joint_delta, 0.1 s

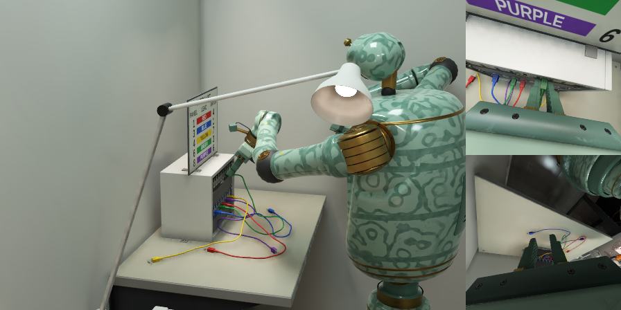R joints 43 118 -48 135 134 -53 -27, 322 -368 1032, 27 37 -89, -81 58 0, 26. L joints 75 -16 -63 63 61 -121 -65, 586 -96 999, 56 12 -82, 22 -98 0, 13. Torso joints 326. Base. Camera -279 1590 1534, 44 -86 -24, -89 -46 0

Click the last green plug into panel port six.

R500500499500500500499500 L499500500502501498502515 B500500500
